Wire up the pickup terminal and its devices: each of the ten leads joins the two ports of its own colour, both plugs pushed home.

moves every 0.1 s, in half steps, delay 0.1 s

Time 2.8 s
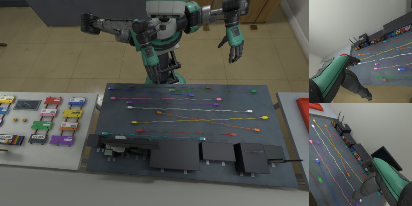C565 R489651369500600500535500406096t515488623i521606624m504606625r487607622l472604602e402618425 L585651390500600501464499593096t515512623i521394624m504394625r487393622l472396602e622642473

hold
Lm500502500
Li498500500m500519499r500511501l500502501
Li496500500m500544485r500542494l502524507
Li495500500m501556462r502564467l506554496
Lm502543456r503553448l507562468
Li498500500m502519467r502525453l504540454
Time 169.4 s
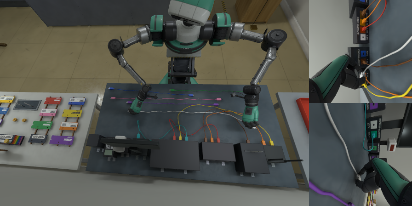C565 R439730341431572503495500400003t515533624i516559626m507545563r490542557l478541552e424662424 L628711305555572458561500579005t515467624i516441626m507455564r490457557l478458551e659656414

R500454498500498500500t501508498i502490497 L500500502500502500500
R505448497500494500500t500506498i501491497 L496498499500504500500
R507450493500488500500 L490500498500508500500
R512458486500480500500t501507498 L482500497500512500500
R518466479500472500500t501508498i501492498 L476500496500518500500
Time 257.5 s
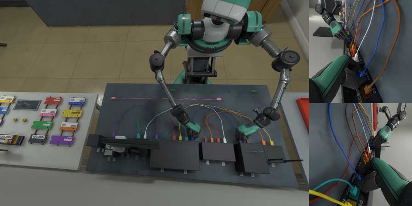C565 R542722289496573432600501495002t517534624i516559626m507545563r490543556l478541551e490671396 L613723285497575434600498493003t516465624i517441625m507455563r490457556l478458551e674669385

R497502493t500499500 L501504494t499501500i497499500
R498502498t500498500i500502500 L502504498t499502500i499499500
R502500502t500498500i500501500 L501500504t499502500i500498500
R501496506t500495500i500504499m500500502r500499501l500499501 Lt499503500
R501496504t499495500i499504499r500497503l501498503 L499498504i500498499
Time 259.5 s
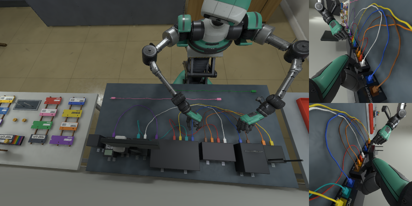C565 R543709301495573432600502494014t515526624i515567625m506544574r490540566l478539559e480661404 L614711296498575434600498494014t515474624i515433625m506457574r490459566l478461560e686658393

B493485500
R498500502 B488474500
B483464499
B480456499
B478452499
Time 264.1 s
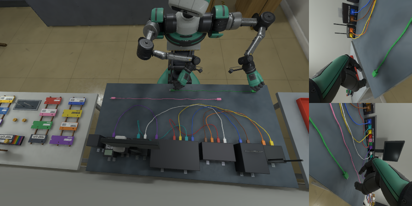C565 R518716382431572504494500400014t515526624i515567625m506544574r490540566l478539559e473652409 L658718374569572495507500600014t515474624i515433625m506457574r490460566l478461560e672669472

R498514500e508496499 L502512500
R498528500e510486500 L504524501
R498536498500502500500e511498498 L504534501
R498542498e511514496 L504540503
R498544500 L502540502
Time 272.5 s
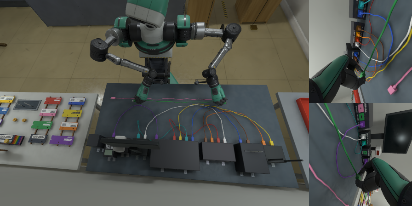C565 R451711350430572497506501400003t515534624i516561625m507545564r490543557l478542552e410638397 L592712342568572486520500598005t515467624i516441625m506455563r490457556l478458551e611665445

R459498404498474500500t502512497i502487496e464504510 L457500404498526500500t500488496i502512496
R460500408500474500500t501514495i502486495e464506510 L456500410498526500500t501487496i502514495
R464496413498472498500t502516495i503485495e466506511 L451496415498528500500t501485495i502516494
R467500428498470498500e464508512 L443498430500530500500t502485495
R475500443498468500500 L434498445500532500500i503516494
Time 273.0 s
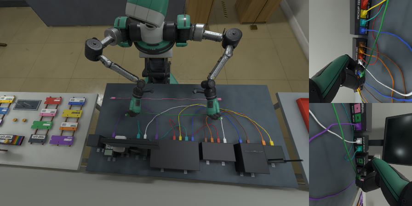C565 R441710327433572481528501404003t515535624i516560625m507545563r490543556l478542551e401639400 L580712318563572471542500591004t514466624i516441625m506455563r490457556l478458551e605659426

R484498461498464500500t501515495i502484494 L423498463498534502500
R490496474498462500500 L416498480498536502500
R493496483500462500500 L411496489500538500500e485492477
R494498487500462500500 L408496491500540500500t502487496i502514495e483486477
R494498487500460500500e462510522 L409498489500540500500t502492498i501509497
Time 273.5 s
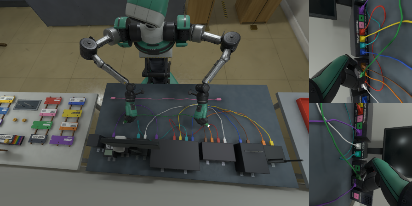C565 R438710317442572461557501418002t515535624i516560625m507545563r490543556l478542551e392641404 L558711310551572453568500574004t514466624i516441625m506455563r490457556l478458551e600658417

R494498485500460498500 L411498489500538500500t502493498i501508497
R494500485500462498500 L411500489500538500500t501494499i500507498e477488470
R493494483500462500500e470510519 L409494489498538502500t501493498
R492498487500462500500e471516518 L408496491500538502500t501492498
R492500487500462498500e475516514 L408498491500538500500t501490497i501509497
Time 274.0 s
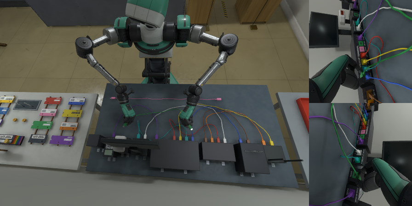C565 R438710313459572444581501442002t515535624i516560625m507545563r490543556l478542551e384643409 L534711307532572438589500547005t515467624i516440625m506455563r490457556l478458551e594654409

R494498485500460498500e486502510 L409496489500540500500t501492498i501508498
R492502485500462500500e495494503 L413500490500538500500
R494496485498464500500e498496502 L421496489500534502500t501491497i501510497
R496498487500470500500e492520501 L428498492500530502500t501489497i502512496
R496496487500472500500t502511497i502488496e482552501 L433500491500530500500t501490497i502511496
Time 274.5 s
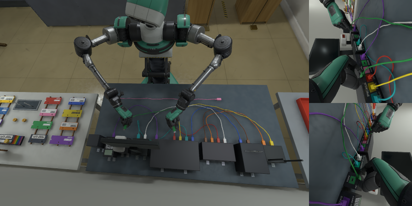C565 R437710309480572434596500471002t515535624i516560625m507545563r490543556l478542551e380644412 L511710304511572432599500516004t515467624i516440626m506455563r490457556l478458551e584649400

R496500489500470500500t502506498i501493498 L435500491500530500500t501492498i501509497
R494498489498472500500t501507498i501492498 L440496492500526500500t502490497i502510497
R495500493500480500500t501510497i501490497 L456500497500518500500t502488496i502512496
R499496496498488500500t500509497i501491497 L474498498498512500500i502511496
R500498500498494500500t500506498i500493498 L490498498t501491497i501509497
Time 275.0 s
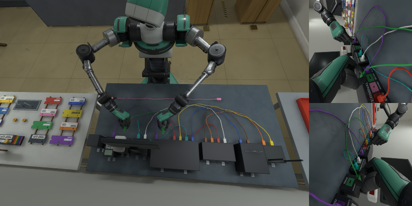C565 R436709306494572431600500492003t516534624i516560625m507545563r490543556l478542551e377657412 L496710302497572431600500495004t515467624i516441625m506455563r490457556l478458551e576656394

L498498502500502502500t501494498i501507498
Rm500500501l500500501
Lt501493498
Lm500500501
hold
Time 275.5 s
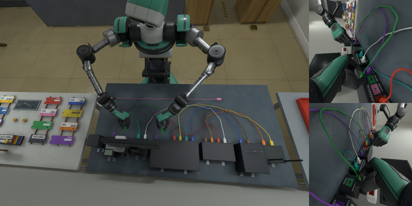C565 R436709306496572430600500493004t515534624i515561625m507545563r490543556l478542551e377659412 L495710302495572431600501493005t515467624i516440625m506455563r490457556l478458551e576658393

R500500500 L500502500
R500508498502500500500 L500510498
R501520494502498498500 L501520494502500500500
R499534492502498498500 L500534490502500502500
R498544489503498496500 L498542488503500505500
R498544488503498496500 L498544488503500505500
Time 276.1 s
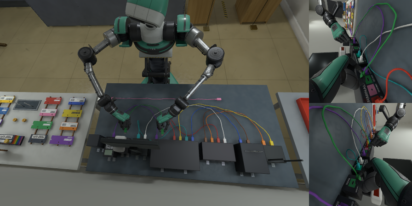C565 R436714304497573431600499494004t515534624i515561625m507545563r490543556l478542551e378662410 L495716300494573432600502493005t515467624i516440625m506455564r490457556l478458551e575661392

R496540485503498496500 L500538486501498504500
R498526486502498498500 L500526486
R500514488 L500514488500500502500
R499504492 L499504492
R499502496 L501500496
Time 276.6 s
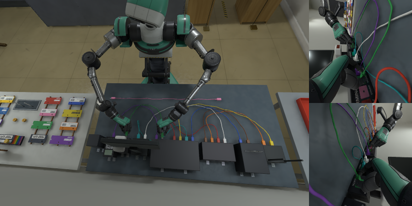C565 R436722301499574433600497496004t515534624i515561625m507545563r490543556l478542551e381669408 L495723297492573433600505494005t515467624i516440625m506455564r490457556l478458551e572668391

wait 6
L500498500
hold
hold
hold
R500500498 L500498500500500502500
R499500496 L498498498
R499500494498498502500 L499498496
R499498494 L499498494
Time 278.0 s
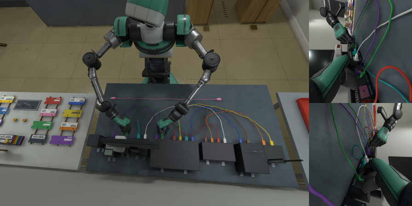C565 R435722300499574433600497496004t515534624i515561625m507545563r490543556l478542551e382670407 L495723296492573432600505494005t515467624i516440625m506455564r490457556l478458551e572669391

R501498494500500500500 L499498494
R501500494 L499498494
R499500494 L501500494
R499500494t499507498i501492497 L501500494
Rt499509498i502490497
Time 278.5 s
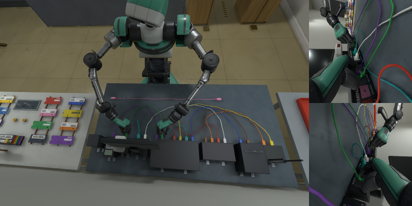C565 R435722298499574432600497496003t516534624i515561625m507545563r490543556l478542551e384670406 L495723295492573432600506494005t515467624i516440625m506455564r490457556l478458551e570670390

Rt499510497i502489496 Lt501491498i501509497
Rt499512496i502488496m500500499 Lt501490497i501511496m500500499
Rt499514495i502486495 Lt501488497i502512496
Rt500516495i503485495l500500499 Lt501486496i502513495
Rt500519493i503481492 Lt501481494i503518493
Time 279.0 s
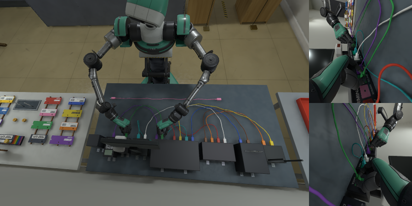C565 R435722298499574432600498496003t516534624i516560625m507545563r490543556l478542551e384670406 L494723295492573432600506494004t516467624i516441625m506455563r490457556l478458551e570670390

R499500494500500502500t502528488i505472487m500500501 L503502494500500498500t503472488i505527487m500500501
R498502489501500504500t502529487i505471486l501500500 L504502490501500496500t503470487i506529486
R494500485505500507500i506471486m500501500 L505502485503500494500t503470486i506530485
R495500483509500506500t502529487e523486482 L505502483509500493500m500500499
R495498481513502504500 L505500483515500494500e470488485
